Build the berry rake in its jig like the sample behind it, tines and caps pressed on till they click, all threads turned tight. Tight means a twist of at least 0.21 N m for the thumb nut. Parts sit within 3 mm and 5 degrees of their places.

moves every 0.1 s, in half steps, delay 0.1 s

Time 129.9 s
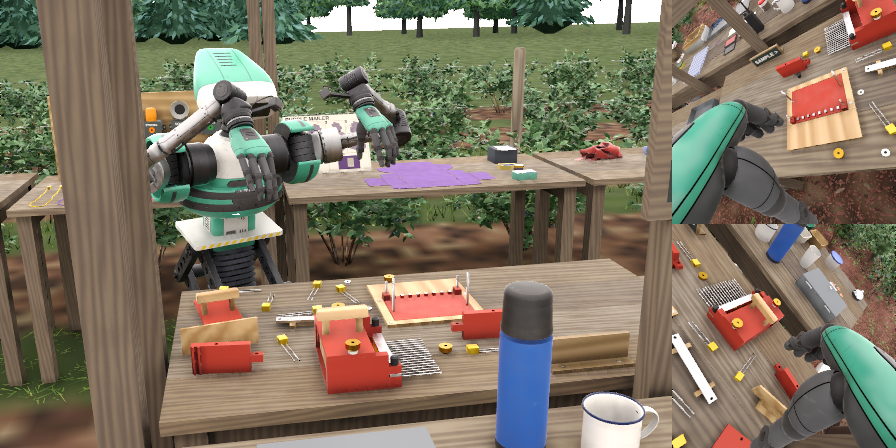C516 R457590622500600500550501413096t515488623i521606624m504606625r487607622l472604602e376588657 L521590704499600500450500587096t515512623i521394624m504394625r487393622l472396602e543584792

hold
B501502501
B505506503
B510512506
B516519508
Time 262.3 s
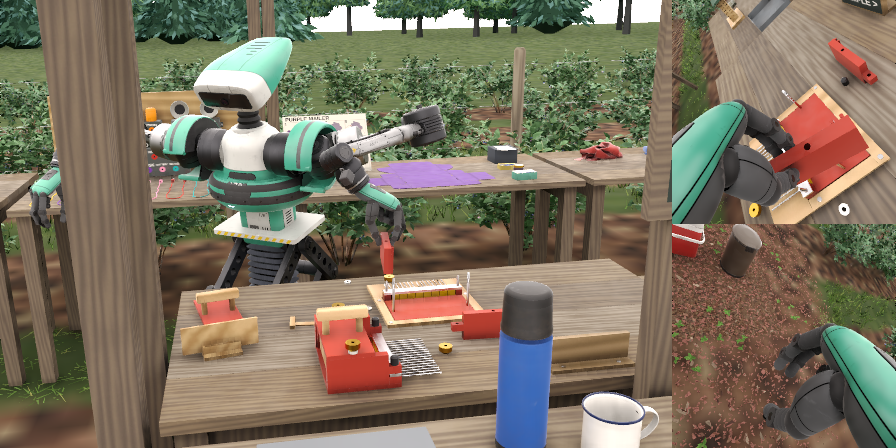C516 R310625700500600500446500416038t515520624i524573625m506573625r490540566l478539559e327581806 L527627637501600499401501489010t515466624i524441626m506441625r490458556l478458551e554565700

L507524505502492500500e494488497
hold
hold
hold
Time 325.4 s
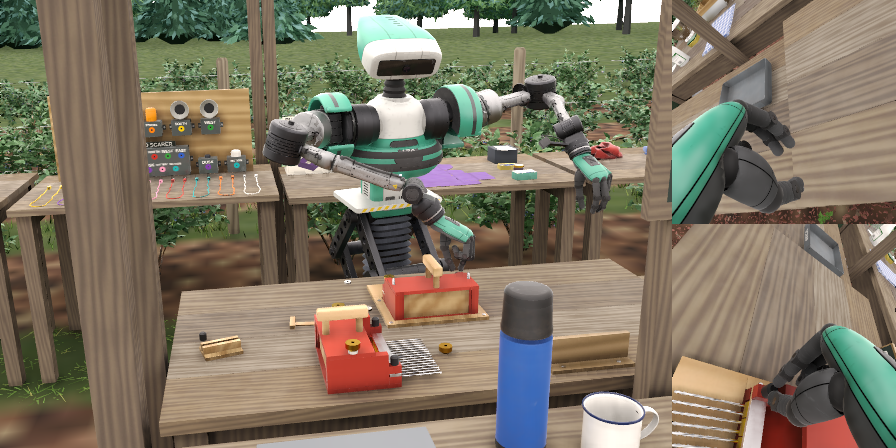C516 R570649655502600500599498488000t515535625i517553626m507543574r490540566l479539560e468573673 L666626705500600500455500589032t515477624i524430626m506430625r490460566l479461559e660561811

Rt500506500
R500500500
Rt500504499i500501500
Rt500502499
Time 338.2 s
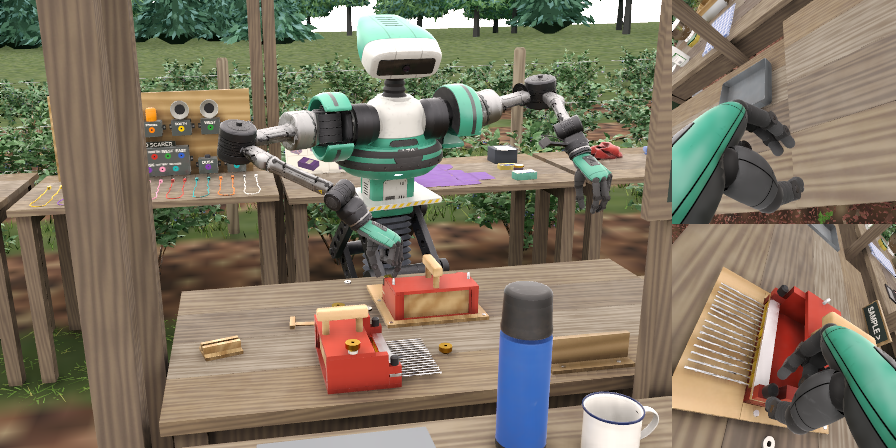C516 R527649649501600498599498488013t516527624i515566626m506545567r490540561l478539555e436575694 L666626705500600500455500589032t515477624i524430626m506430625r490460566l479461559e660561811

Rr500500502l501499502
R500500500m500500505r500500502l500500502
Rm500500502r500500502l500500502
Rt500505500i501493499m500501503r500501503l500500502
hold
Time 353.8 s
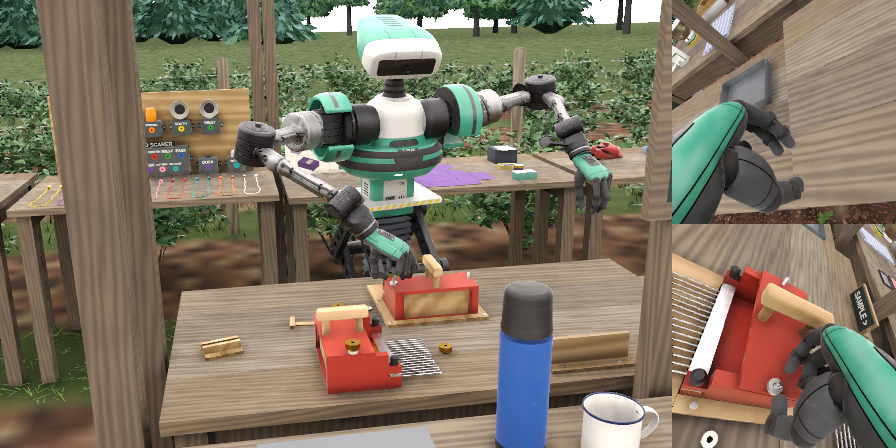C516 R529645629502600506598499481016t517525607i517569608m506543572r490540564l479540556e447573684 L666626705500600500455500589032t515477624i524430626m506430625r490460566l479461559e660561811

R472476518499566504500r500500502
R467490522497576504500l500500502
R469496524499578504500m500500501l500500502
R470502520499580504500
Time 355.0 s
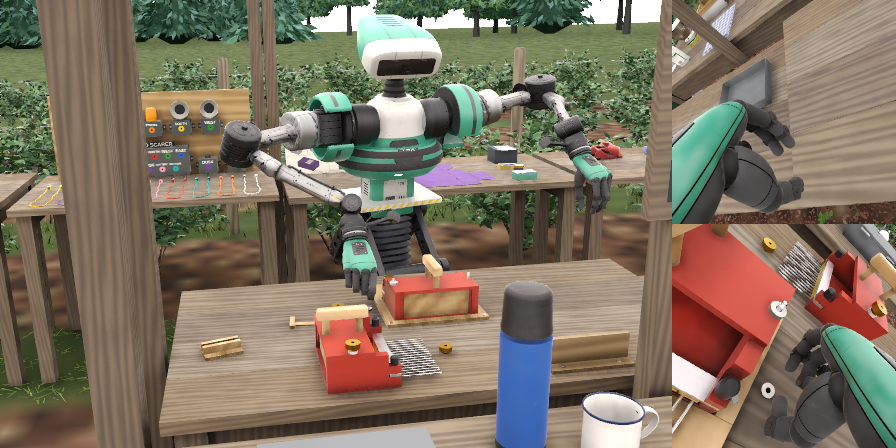C516 R514665638500600500515500401016t517525607i517569608m506543574r490540566l479539560e439577691 L666626705500600500455500589032t515477624i524430626m506430625r490460566l479461559e660561811

R500520500
hold
hold
hold
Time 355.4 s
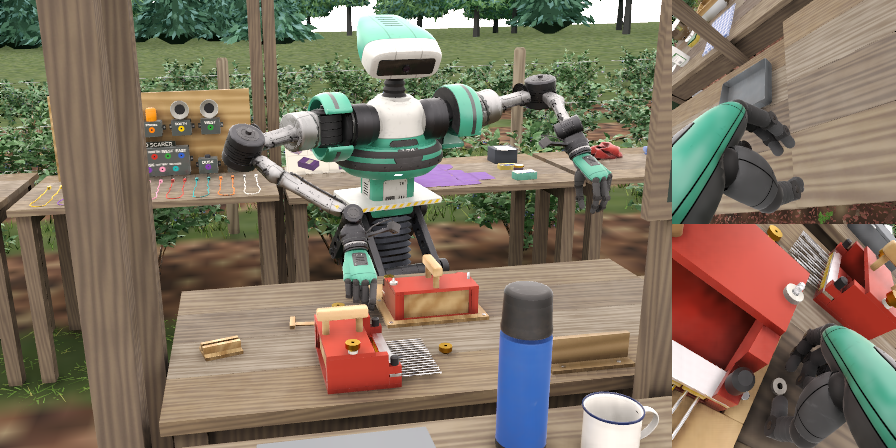C516 R514668638500600500514500401016t517525607i517569608m506543574r490540566l479539560e440578690 L666626705500600500455500589032t515477624i524430626m506430625r490460566l479461559e660561811

R498506500t501505500i501495500
R498512502
R500516502i500495500
R500514500i500495500
Ri500495500
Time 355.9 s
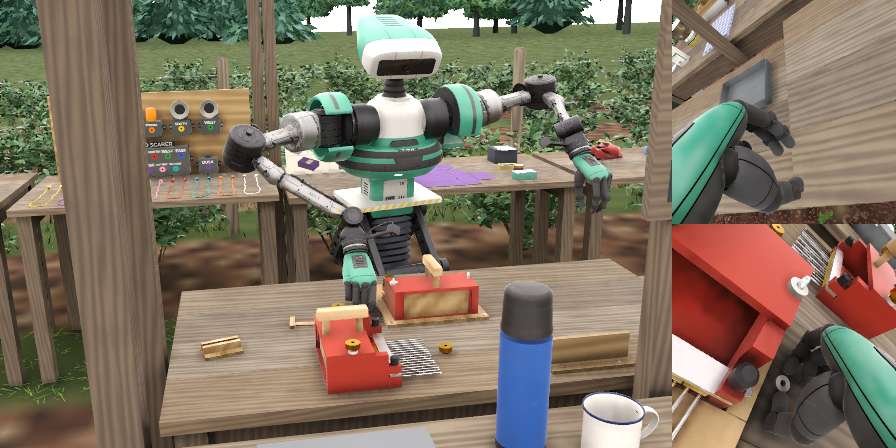C516 R514670638500600500514500401009t518530607i518564608m506543574r490540566l479539560e441579689 L666626705500600500455500589032t515477624i524430626m506430625r490460566l479461559e660561811

Rt500501500i501495500
Rt500503500i501495500
Rt500501500i500499500
Rt500502499i500499499m500500499l500500499
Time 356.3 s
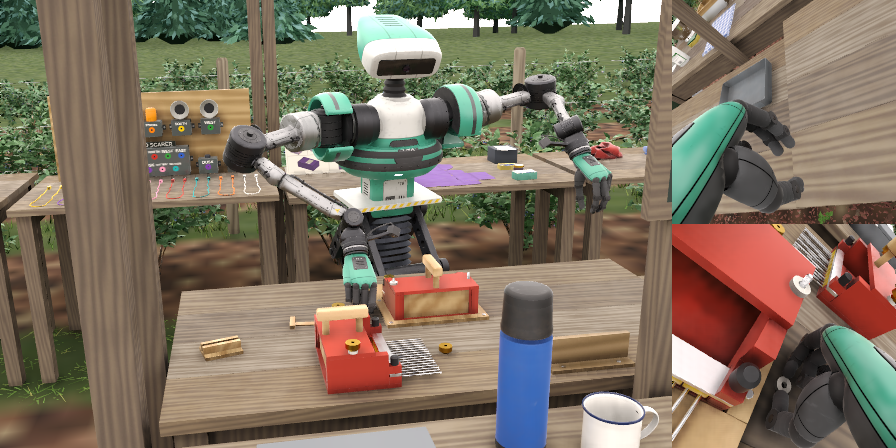C516 R514670638500600500514500401006t518531607i519560608m506543574r490540566l479539560e441579689 L666626705500600500455500589032t515477624i524430626m506430625r490460566l479461559e660561811

R500506502t500503498i500497498m500500497r500500497l500500497
hold
Rt500503499i501496499m500500497r500500497
Rm500500497r500500497l501500498
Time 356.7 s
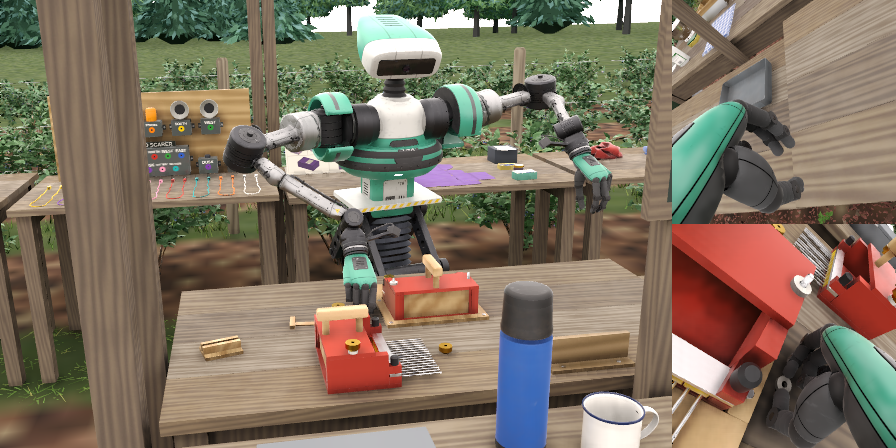C516 R514670638501600500514500401005t518532606i518560607m506543572r490540563l479539557e441579689 L666626705500600500455500589032t515477624i524430626m506430625r490460566l479461559e660561811

hold
Rm500500497r500500497l500501498
Rm500500497l500500498
hold
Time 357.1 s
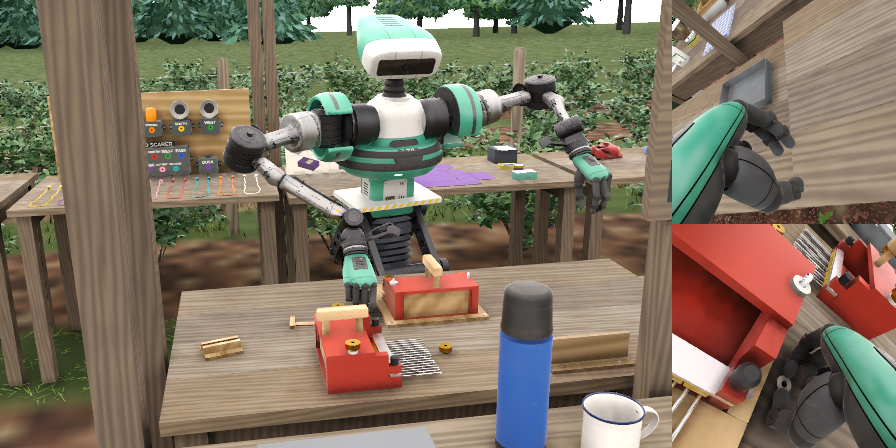C516 R514670638501600500514499401005t518532606i519560607m506543568r491540560l479540554e441579689 L666626705500600500455500589032t515477624i524430626m506430625r490460566l479461559e660561811

Rm500500497r499501498l500501498
hold
hold
R500474500
R500438500500500500500m500501500r500502499
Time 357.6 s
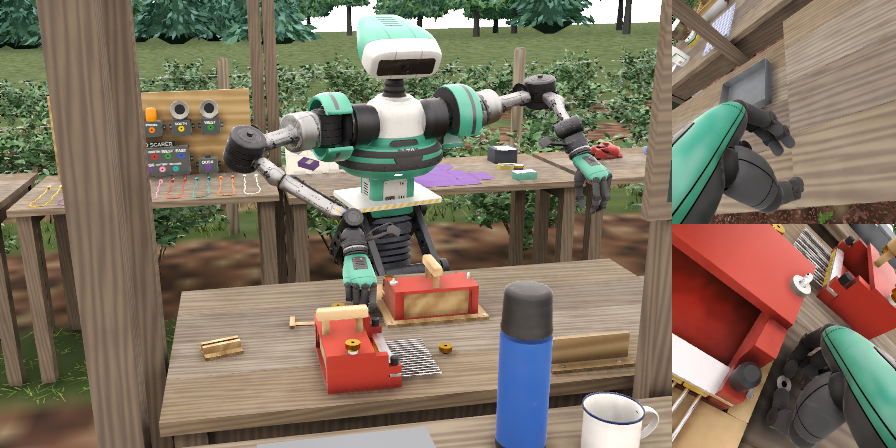C516 R514669638500600500514500401004t518532606i519560607m506543565r490541558l478541552e441579689 L666626705500600500455500589032t515477624i524430626m506430625r490460566l479461559e660561811

R500396498e469470528
R504376501e471466528
R528372500500508498500e495466505
R559386501499516494500e527468474
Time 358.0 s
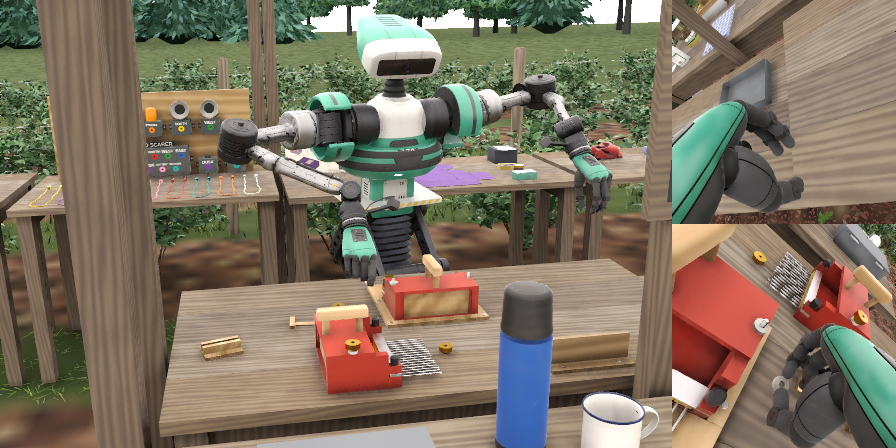C516 R516647638502600499512499401005t518532606i519560608m506544565r490542557l478541552e436573694 L666626705500600500455500589032t515477624i524430626m506430625r490460566l479461559e660561811

R595414498497524492500e569464439
R618440495497530490500
R632462495496534488500
R637472497498534486500
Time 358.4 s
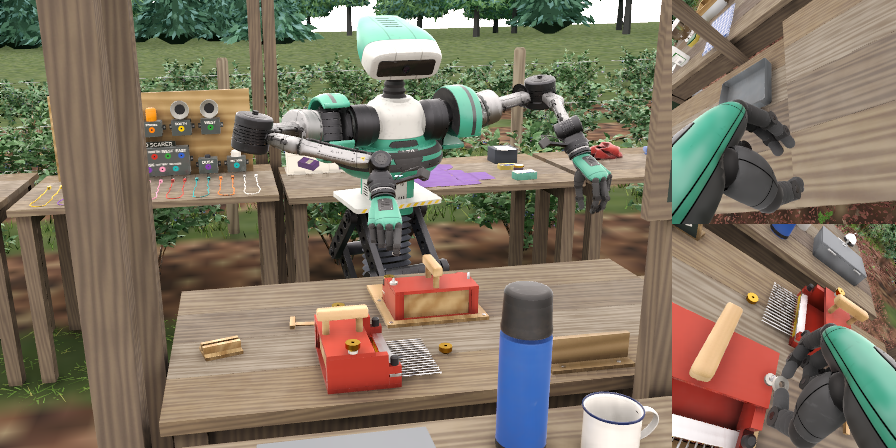C516 R541632637509600496489497401005t518532606i519560608m506544565r490542557l478541552e453567680 L666626705500600500455500589032t515477624i524430626m506430625r490460566l479461559e660562811

R637484499498534486500e640490442
R635498499498534484500e644496457
R625526498498532486500e635516471
R605552499500528488500e617534483
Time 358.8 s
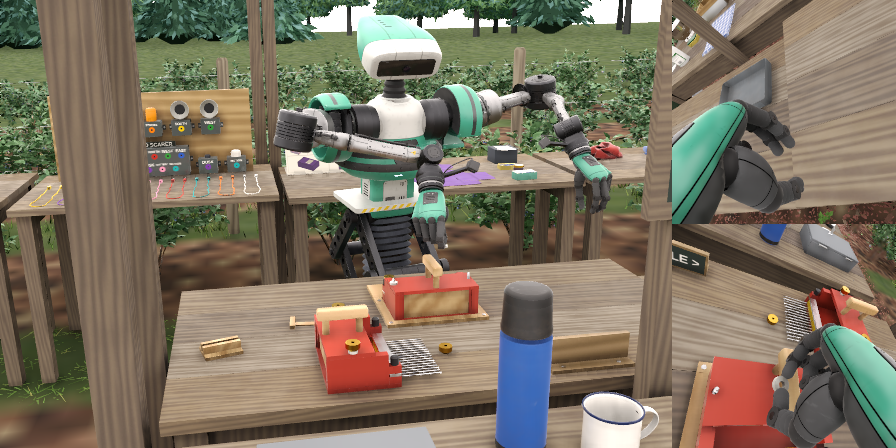C516 R564632636516598492469497405005t518532606i519560608m506544565r490542557l478541552e481566671 L666626705500600500455501589032t515477624i524430626m506430625r490460566l479461559e660561811

R564572500501518492500e578542492
R526564499e534534498
R502544500e510520501
hold
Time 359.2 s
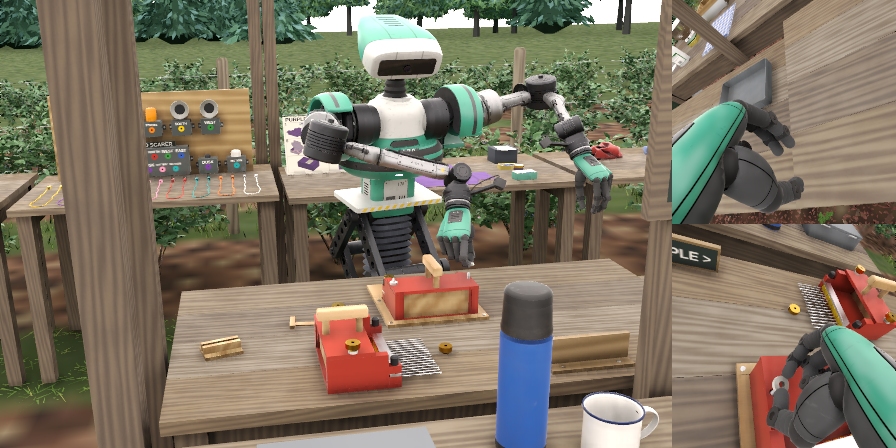C516 R573645636518598491461499408005t518532606i519560608m506544565r490542557l478541552e492574670 L666626705500600500455500589032t515477624i524430626m506430625r490460566l479461559e660561811

R498500500
hold
hold
R500498498507500505500
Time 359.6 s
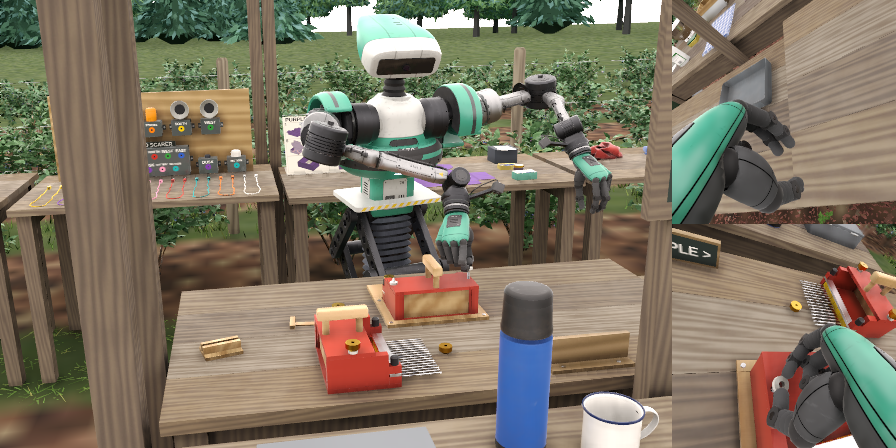C516 R573645636519598491462499408005t518532606i519560608m506544565r490542557l478541552e492574670 L666626705500600500455500589032t515477624i524430626m506430625r490460566l479461559e660561811

R498498498511498511500
R498500498518498516500
R500502500520496518500
R500502498520498516500
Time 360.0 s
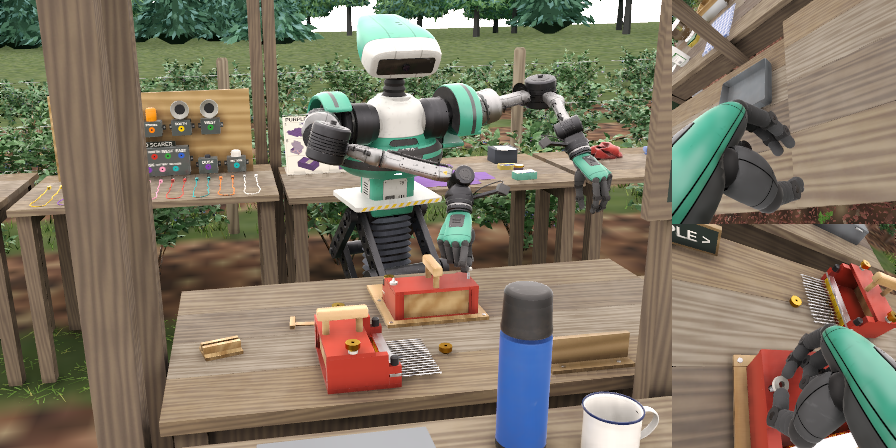C516 R572645636510600502463505407005t518532606i519560608m506544565r490542557l478541552e495573670 L666626705500600500455500589032t515477624i524430626m506430625r490460566l479461559e660561811

R500500498516498512500
R500500498511500507500
R500498500504500503500
hold
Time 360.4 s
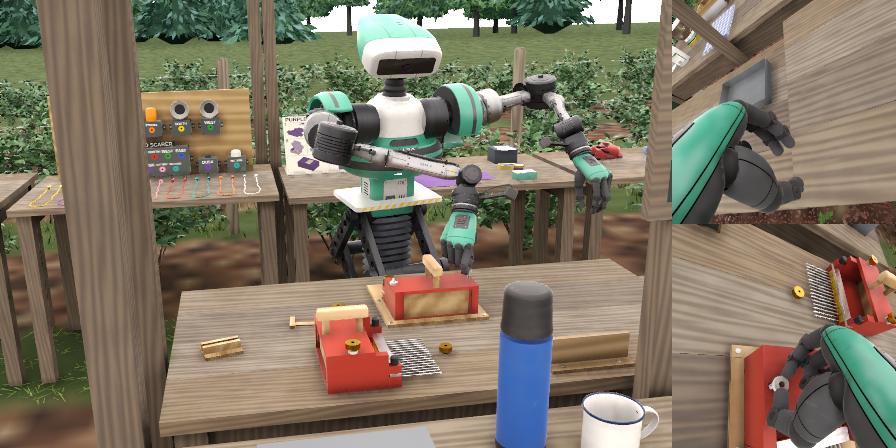C516 R572646636504599510463511408005t518532606i519560608m506544565r490542557l478541552e498574670 L666626705500600500455500589032t515477624i524430626m506430625r490460566l479461559e660561811

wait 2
R500500500
R502502500502500500500
R502506500
R502508500
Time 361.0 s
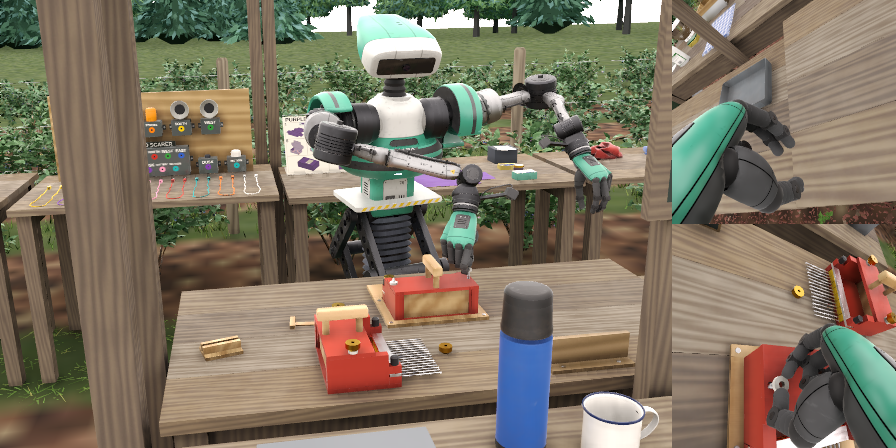C516 R572646636504599511463511408005t518532606i519560608m506544565r490542557l478541552e498574670 L666626705500600500455500589032t515477624i524430626m506430625r490460566l479461559e660561811

R500508500
R498508500
R498506500
hold
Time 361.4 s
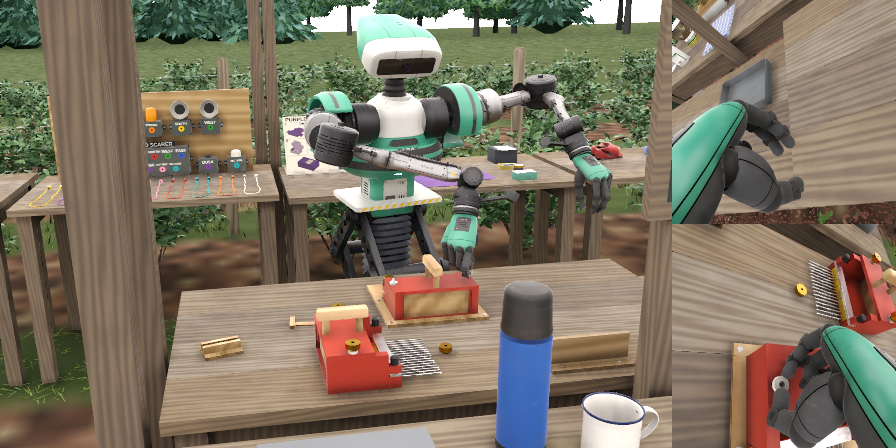C516 R572647636504599511463511408005t518532606i519560608m506544565r490542557l478541552e499575670 L666626705500600500455500589032t515477624i524430626m506430625r490460566l479461559e660561811

hold
hold
R500506500
R500514500
R500516500
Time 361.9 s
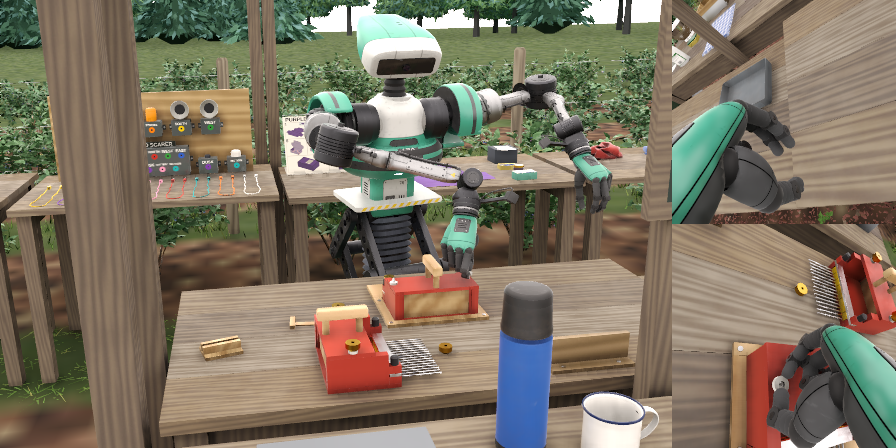C516 R572648636504599511463511408005t518532606i519560608m506544565r490542557l478541552e499576670 L666626705500600500455500589032t515477624i524430626m506430625r490460566l479461559e660561811

R500510500
hold
hold
R500500500t501502499i500497499
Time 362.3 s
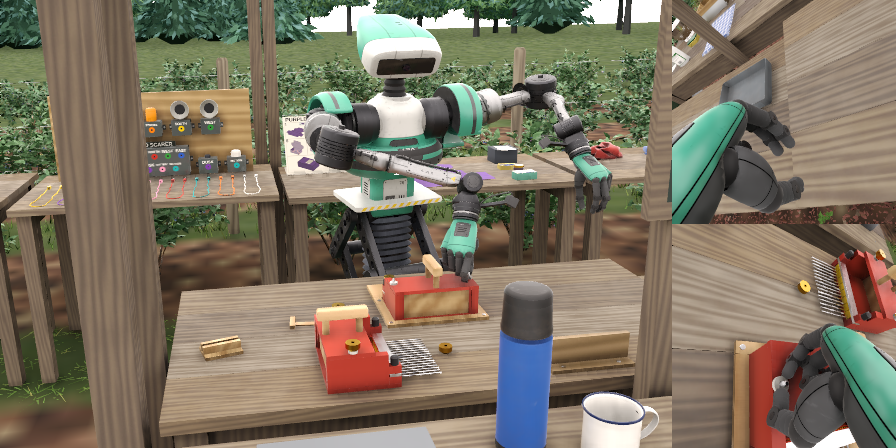C516 R572650636504599511463511408005t518532606i519560607m506544565r490542557l478541552e499576671 L666626705500600500455500589032t515477624i524430626m506430625r490460566l479461559e660561811

R500498500t500501500i500499500
Rt500499500i500501500
R500498500t500498500i500502500
R500494500t500497500i500503500
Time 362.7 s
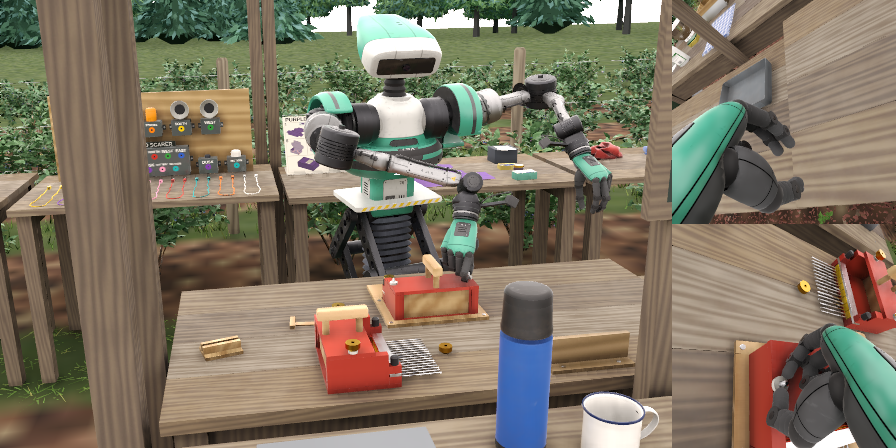C516 R572650636504599511463511408005t518532607i519560608m506544565r490542557l478541552e499576671 L666626705500600500455500589032t515477624i524430626m506430625r490460566l479461559e660561811

R500486500t499495500i499506500m500499503r500500502l500500502e500484500
R500468500t499494500i499508500m500499506r500500504l501498503e498480498
R500452500m500500506r500499504l500498505e496474499
R500446500m500500506r500500504
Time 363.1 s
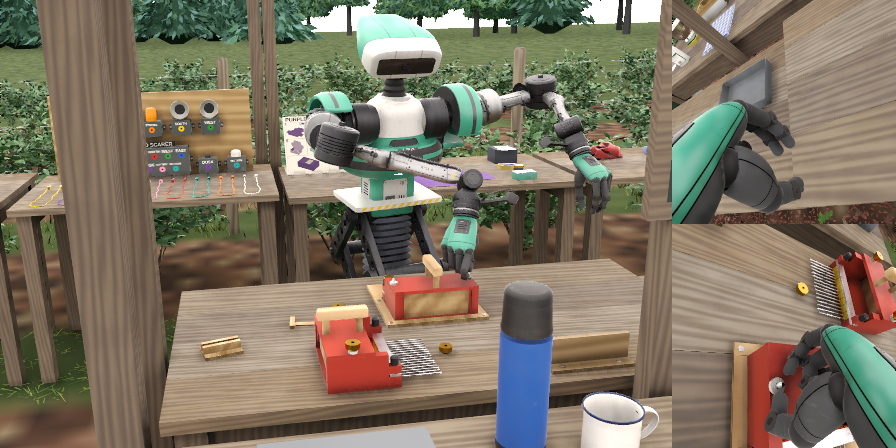C516 R572646636504599511463511408014t518526606i518567608m506543569r490542560l479540555e498573670 L666626705500600500455500589032t515477624i524430626m506430625r490460566l479461559e660561811

R498446500r500500502l500500504
R498466500m500500503r500500502l501500502
Rr500500502l501500502
hold
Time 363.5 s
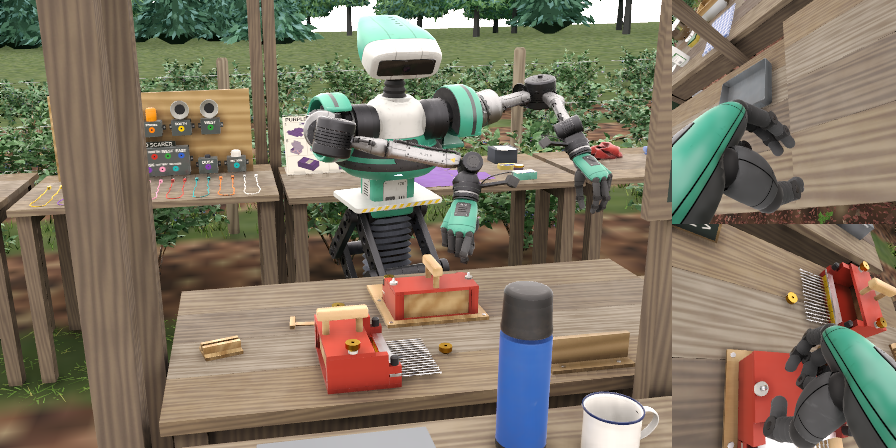C516 R572638636504599511463512408017t517525607i518569608m506543574r490542563l479539559e497570670 L666626705500600500455500589032t515477624i524430626m506430625r490460566l479461559e660561811

Rr500499501
Rr500499501
Rt500500501i499501502m500500501
Rt500494509i499508511m499501512
Rt500482516i501522517m498514534
Rt499470516i505531514m499537547r500499501
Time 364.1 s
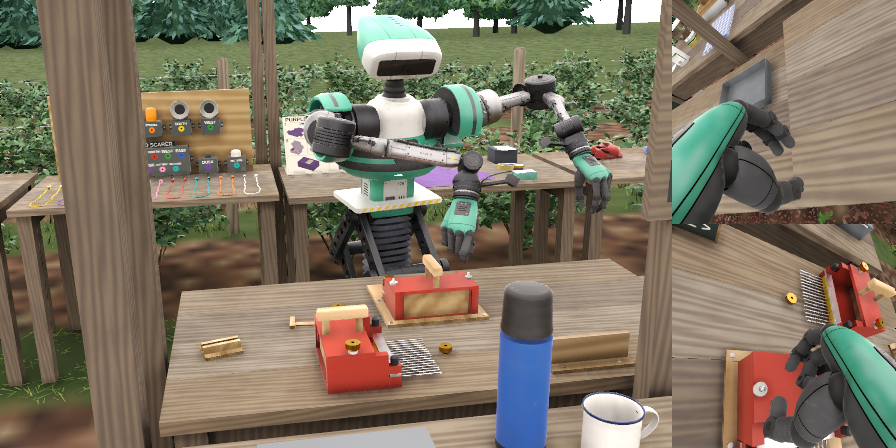C516 R572638636504599511463512408023t517521612i516574615m506543581r490541565l479539560e497570670 L666626705500600500455500589032t515477624i524430626m506430625r490460566l479461559e660561811

Rt501471508i504524506m501557538
Rt498481500i506511500m502549517
Rt498491498i504505499m502530502
hold
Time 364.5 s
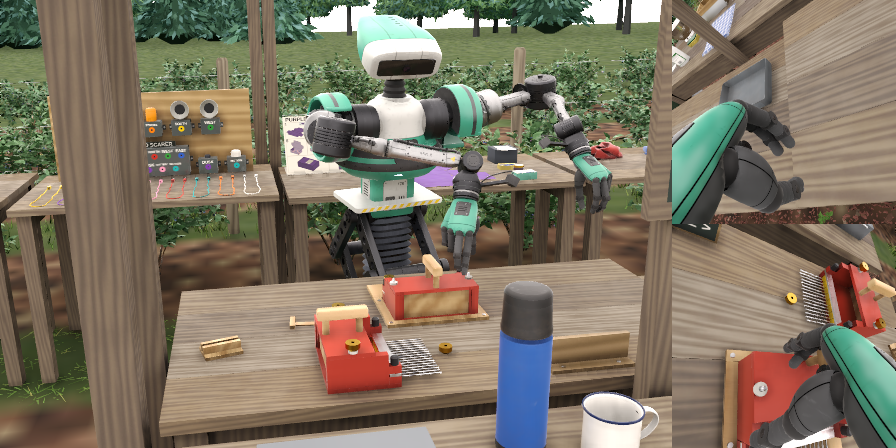C516 R572638636504599511463512408096t517490624i522602625m506600626r490540566l479539560e497570670 L666626705500600500455500589032t515477624i524430626m506430625r490460566l479461559e660561811

Ri501503499
hold
hold
R493480507498490500500t500505501i500491501m500494500
R484464516498478498500t500511501i500486501m500488500
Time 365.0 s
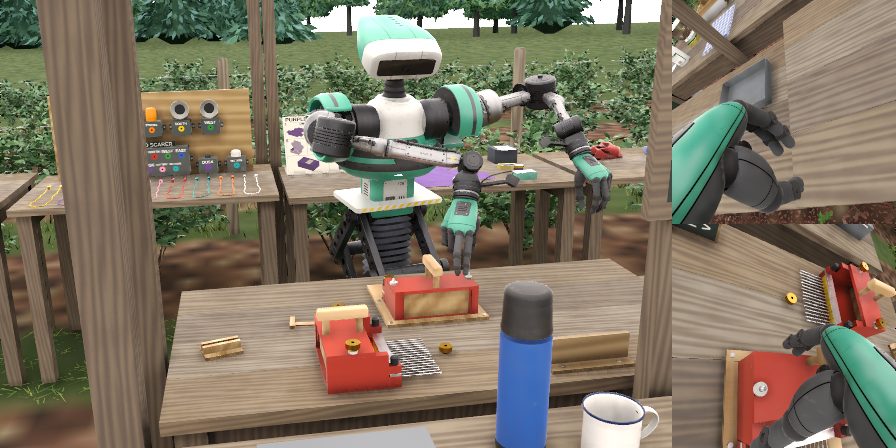C516 R572638636504599511463512408096t515488623i524606624m507606625r490540566l479539560e497569670 L666626705500600500455500589032t515477624i524430626m506430625r490460566l479461559e660561811

R470466532496456497500t500512501i500486501m500487500
R457486546495438495500t500513500i500488500m500487500e398486505
R450502553495428495500t500513500i500488500m500488500e387492513
R449510555495426495500t500513500i500489500m500488500e386500521
